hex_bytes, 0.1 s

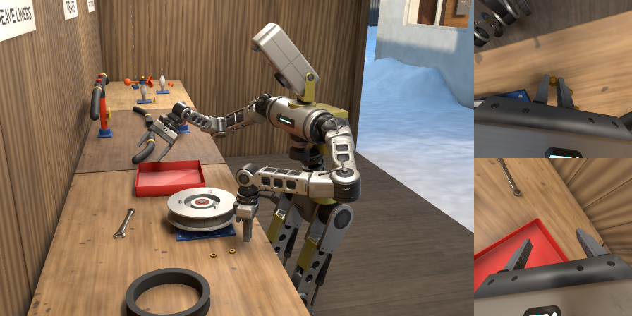R -349 583 1723, -60 71 -37, -80 -54 26, 88. L 37 715 1274, 0 100 0, -25 0 -97, 16. Base. Camera 753, 0 33 94, 100 0 0

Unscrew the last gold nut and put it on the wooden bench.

8008008008008008003338017FF852800800800ED3800800800
